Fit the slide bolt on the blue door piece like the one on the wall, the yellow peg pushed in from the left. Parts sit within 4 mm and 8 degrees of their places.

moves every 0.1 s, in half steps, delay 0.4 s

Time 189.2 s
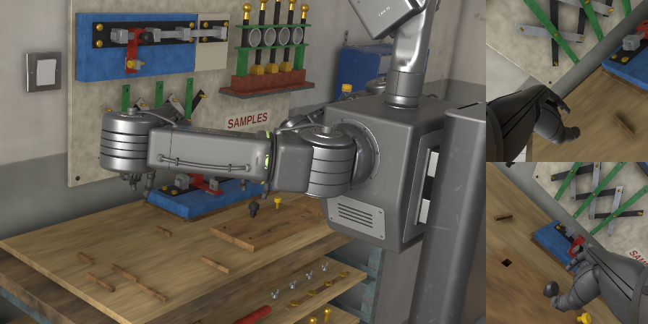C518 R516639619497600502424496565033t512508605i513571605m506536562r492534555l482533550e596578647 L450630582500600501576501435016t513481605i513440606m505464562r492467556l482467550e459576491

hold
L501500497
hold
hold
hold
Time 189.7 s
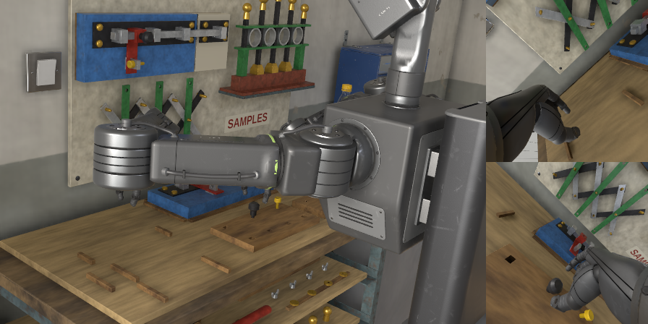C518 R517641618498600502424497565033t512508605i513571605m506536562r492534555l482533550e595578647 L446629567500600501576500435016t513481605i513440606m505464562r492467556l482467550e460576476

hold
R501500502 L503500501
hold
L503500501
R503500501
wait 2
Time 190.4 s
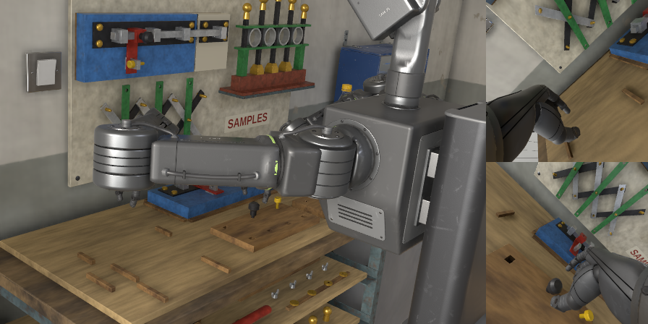C518 R517640618498600502424497565033t512508605i513571605m506536562r492534555l482533550e594577647 L446630567500600500576500435016t513481605i513440606m505464562r492467556l482467550e460576475

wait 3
R502514499t501504500i500494500
R502528499
R502538499t500504500i500495500
R503540501t500504500i500495500
R503530501t500504500
Rt500504500i500496500
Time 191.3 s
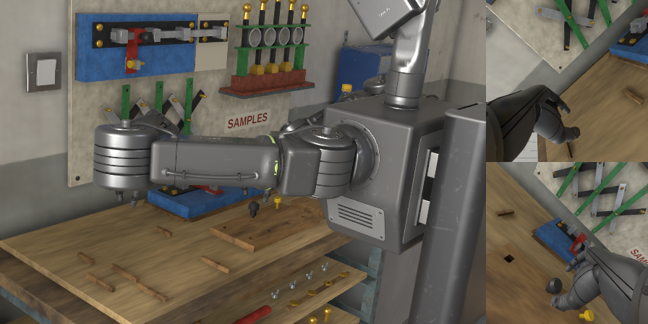C518 R517642619498600502424497565029t513510605i513567605m506536562r492534555l482533550e595577647 L446630567500600500576500435016t513481605i513440606m505464562r492467556l482467550e460577476

R502506499t500504500i500496500
Rt500504500i500496500
Rt500505500i500496500
Rt500505500i500496500
Rt499500500i500499500
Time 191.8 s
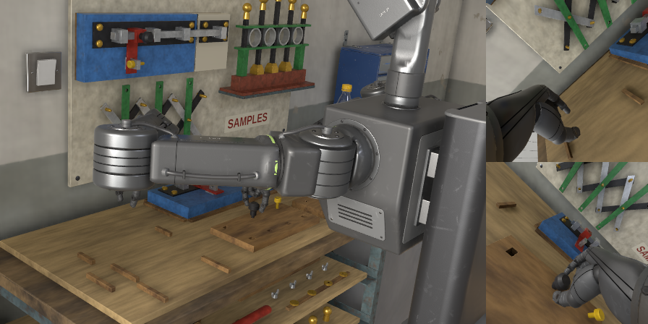C518 R517648619498600502424497565020t513516605i513561605m506536562r492534555l482533550e594581647 L446630567500600500576500435016t513481605i513440606m505464562r492467556l482467550e460577476

Rt500504499i500495499
Rt500509498i501491498m500500498r500500497l501500498
Rt501509498m500500497
R502496499t501510498i501491498
R502480499i501491498m500500497r500500498l501500498
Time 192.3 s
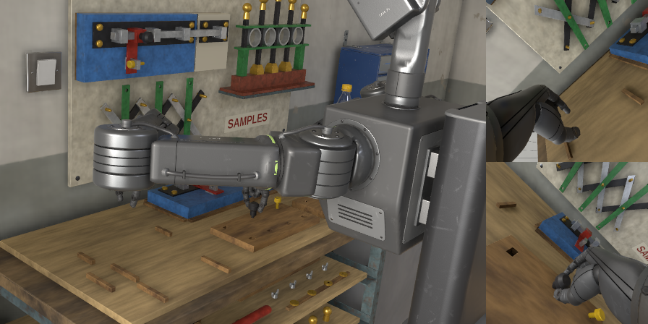C518 R517648619498600502424497565015t513519605i513558606m506536562r492534555l482533550e594581647 L446630567500600500576500435016t513481605i513440606m505464562r492467556l482467550e460577476

R502460499r500500498e504474502
R502434499m500500497r500500498l500500498e505444501
R500414500e503428498 L502498499
R488398511m500500497r500500498l500500498e503412494
R471392526e501410490
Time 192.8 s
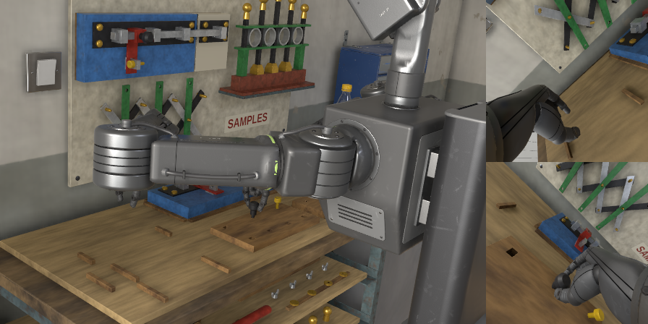C518 R517647619498600502424497565013t513520605i513556605m506536558r492534552l483533547e594581647 L446630567500600500576500435016t513481605i513440606m505464562r492467556l482467550e460577476

R443414554e486430487
R418444575m500501499r500501498l500501499e473458490
R401472592e456492491
R393486599
R391492602
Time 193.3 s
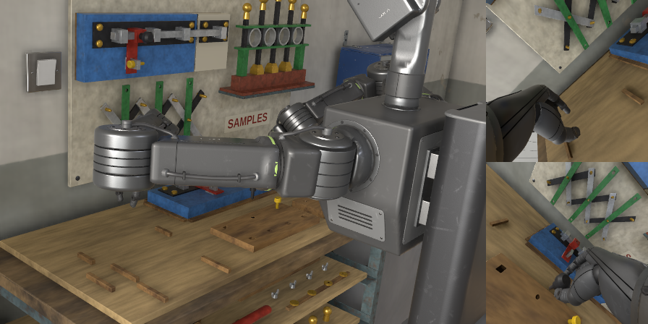C518 R514630621497600502424496565013t513520605i513556605m506536554r492534549l482533544e595568646 L446630567500600500576500435016t513481605i513440606m505464562r492467556l482467550e460577476

R391494600
R393496599
R401500592e419522475
R421510575e429524476
R444518555e447520480
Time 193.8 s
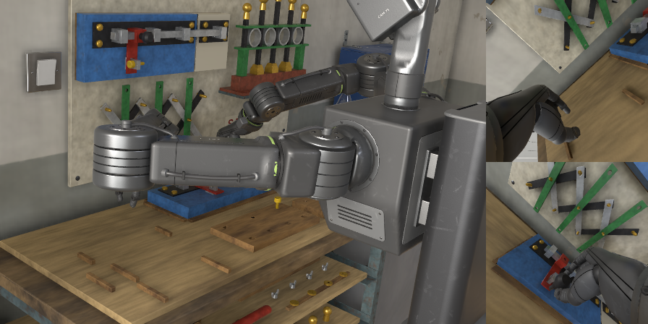C518 R495625639498600502424498565014t513520605i513556605m506537553r492534548l482534544e587564644 L446630567500600500576500435016t513481605i513440606m505464562r492467556l482467550e460577476

R470518531
hold
hold
hold
hold
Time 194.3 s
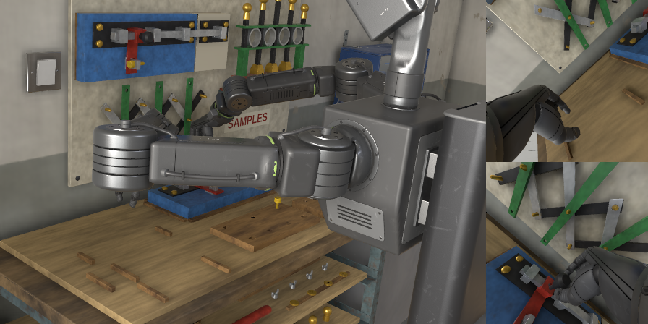C518 R479626654498600502424498565014t513520605i513556605m506537553r492534548l482534544e573568640 L446630567500600500576500435016t513481605i513440606m505464562r492467556l482467550e460577476

R502500499
hold
hold
hold
hold
R502506499
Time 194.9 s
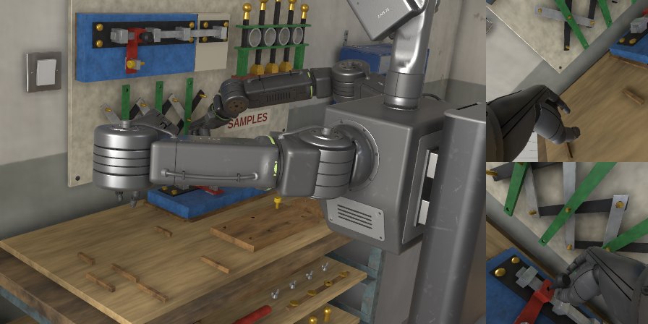C518 R477627655498600502424497565014t513520605i513556605m506537553r492534548l482534544e572569639 L446630567500600500576500435016t513481605i513440606m505464562r492467556l482467550e460577475

R503514501499500503500
R503522501
R504526500
R504530500
R503532498
R502524499
R502514499
hold
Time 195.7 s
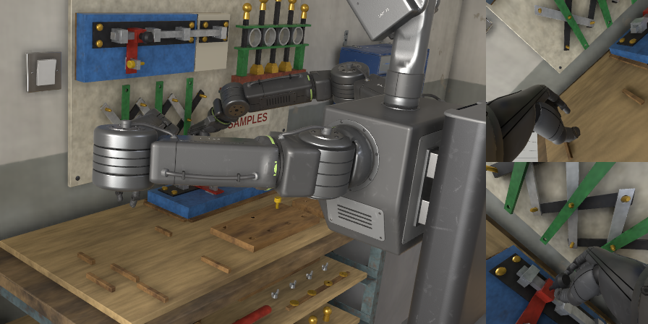C518 R477630655497600502424496565014t513520605i513556605m506537553r492534548l482534544e572570640 L446630567500600500576500435016t513481605i513440606m505464562r492467556l482467550e460577475

hold
hold
R503500498t500507498i501493498r500501499l500501499
Rt500502500i500498500r500501500l500501500
R502500499t500499500i500501500r500499500l500500501
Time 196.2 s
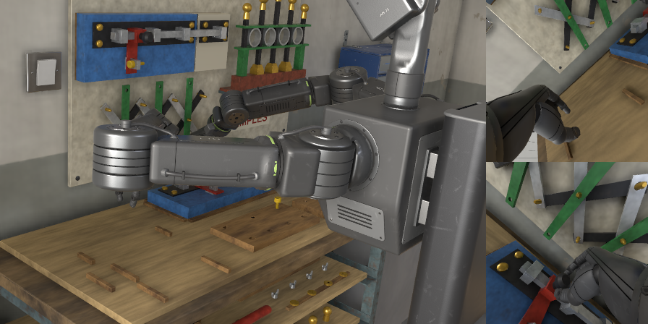C518 R477635655496600502424496565014t513520605i513556605m506537553r492534548l482534544e571573640 L446630567500600500576500435016t513481605i513440606m505464562r492467556l482467550e460577475

R502496499t500499500i500501500r500499500l500499501
R502480499t500498500i500502500l500499500
R508462498498500501500t500498500i500502500
R530450492491500508500t500495500i500506500m500500501r500500501l500500501
R557452486481500515500t500495500i500507500m500499505r500500503l501499502
R584466482472500523500i500505500m500500505r500500506l501499504e612492537
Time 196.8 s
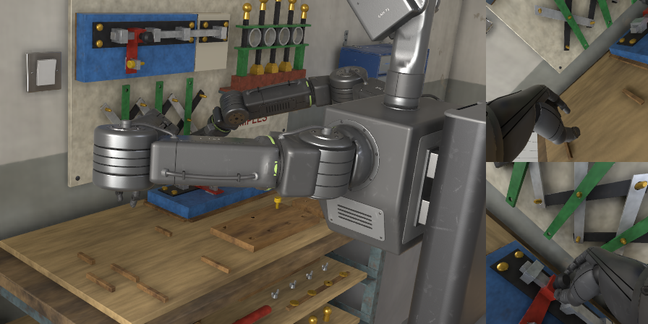C518 R477635655496600502424496565016t513519605i512558606m506537553r492534548l482534544e571573640 L446630567500600500576500435016t513481605i513440606m505464562r492467556l482467550e460577475

R602480476466500529500m500500505
R612492474462500531500m500500504
R616498470461500532500m500500503r500500502l500500501
R618500469459500533500l500500501
R617500467459500533500m499500501r500500502l500500502
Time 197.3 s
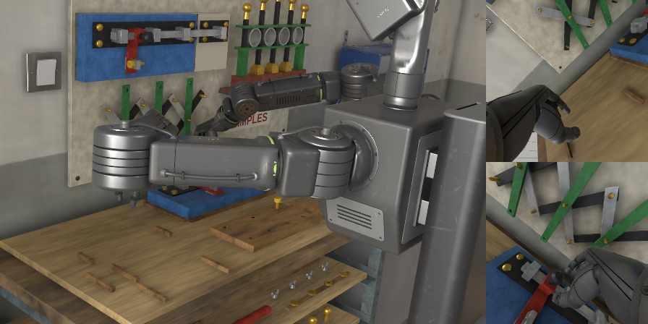C518 R483628653490599495424496565025t512514605i512565606m506537557r492534551l482533546e580570643 L446630567500600500576500435016t513481605i513440606m505464562r492467556l482467550e460577475

R618502469459500533500
R618502469459498533500m500500501
R617504467459498533500
R614508466459498533500
R608522468461498532500
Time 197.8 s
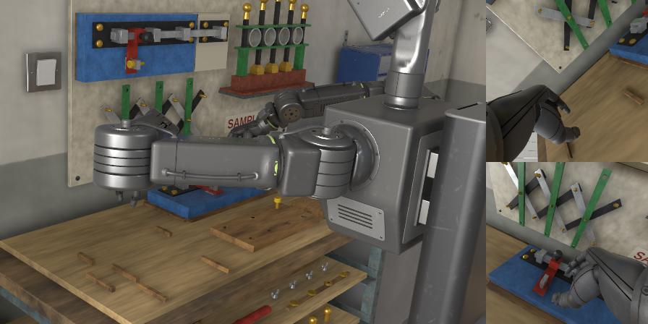C518 R504627648470591472425496566026t512513605i512566606m505537562r492534555l482533549e609575647 L446630567500600500576500435016t513481605i513440606m505464562r492467556l482467550e460577476

R598540474463500528500
R571562482475502521500
R542576492
R520578498
R507570500498502501500
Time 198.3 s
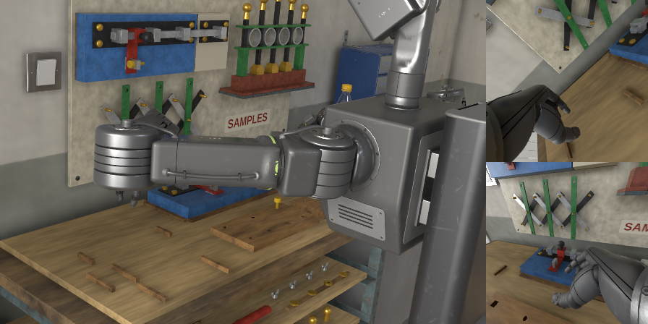C518 R525628641453572449425497566026t512513605i512566606m505537562r492534556l482533550e636580640 L446630567500600500576500435016t513481605i513440606m505464562r492467556l482467550e460577476

R504548500
hold
hold
R501502497
hold
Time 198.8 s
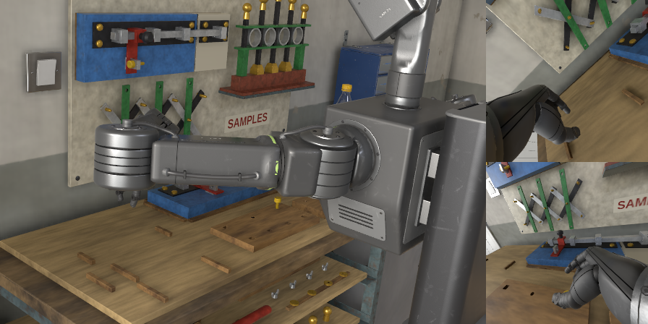C518 R533640638446561442426498567026t512513605i512566606m505537562r492534556l482533550e642584637 L446630567500600500576500435016t513481605i513440606m505464562r492467556l482467550e460577476

hold
hold
hold
R501498497
hold
hold
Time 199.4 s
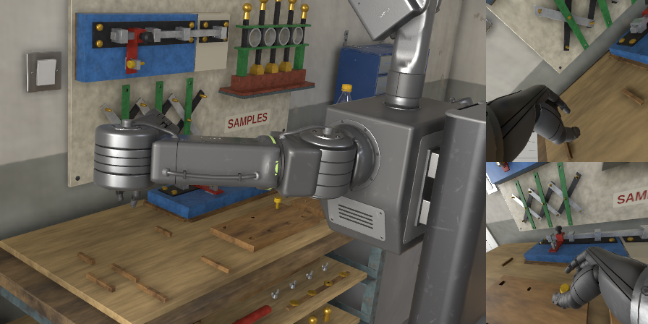C518 R534644638446561442426498567026t512513605i512566606m505537562r492534556l482533550e641586637 L446630567500600500576500435016t513481605i513440606m505464562r492467556l482467550e460577476

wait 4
R501510497500498500500t500505500i500494500
R502522499
R502530499t500505500i500494500
R502530499t500505500i500494500
R501522497t500504500i500494500
Rt500505500i500493500
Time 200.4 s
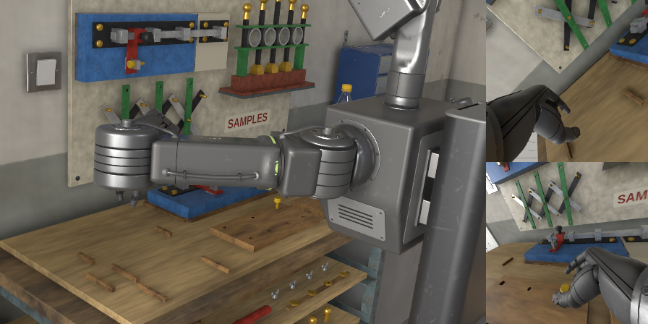C518 R534644638446561442425498567022t513515605i512563606m505537562r492534556l482533550e641586637 L446630567500600500576500435016t513481605i513440606m505464562r492467556l482467550e460577476

Rt500505500i501493500
Rt500505500i501493500
Rt500505500
Rt500504499i501494498m500500499r500500499
Rt500506498i501492497m500500497r500500497l500500498
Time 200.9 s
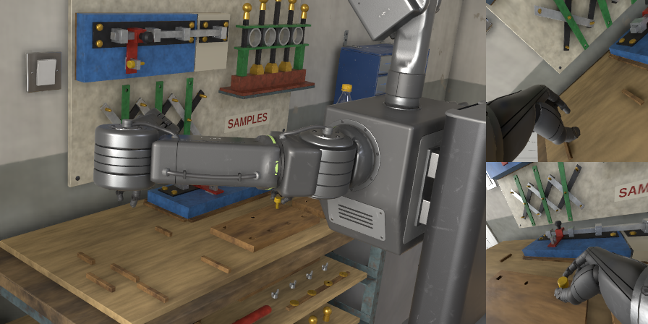C518 R534649638447561442425498566010t513522605i513553606m505537562r492534556l482533550e640589638 L446630567500600500576500435016t513481605i513440606m505464562r492467556l482467550e460577476

Ri501493497
R502496499t501507498m500500497r500500497l501500498
R502480499i501495498m500500497l501500498
R502460499
R502436499m500500497r499501498l500501498
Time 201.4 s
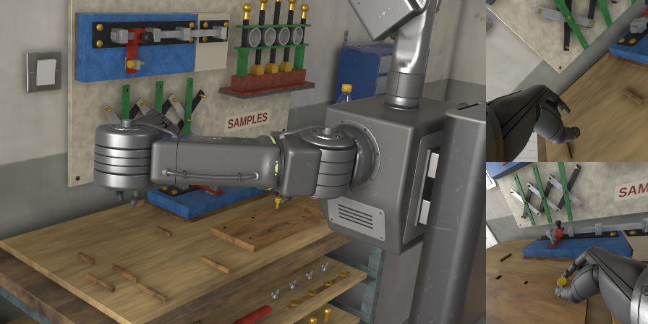C518 R534649638447561442425498566007t512523605i513550606m505537561r492534554l482533549e640589638 L446630567500600500576500435016t513481605i513440606m505464562r492467556l482467550e460577476

R499414498502498499500
R491396496507498496500
R480390493513498490500
R465414492521500481500e486482508
R452446493531502473500e459492521
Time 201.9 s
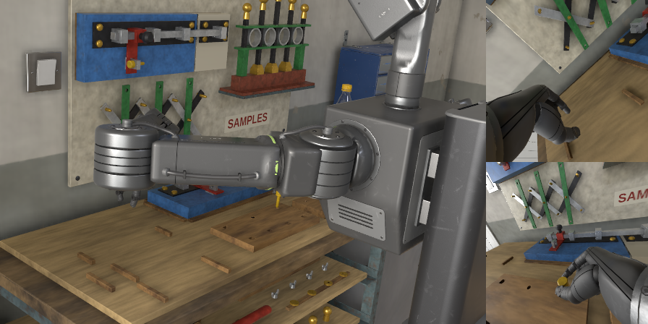C518 R534643638447561442425498566007t513524604i513550605m506537556r492534551l482533546e641587637 L446630567500600500576500435016t513481605i513440606m505464562r492467556l482467550e460577476

R441472495538504469500e435500531
R437484495542504469500
R436490493542504469500
R435490491542502469500
R437492490542502469500
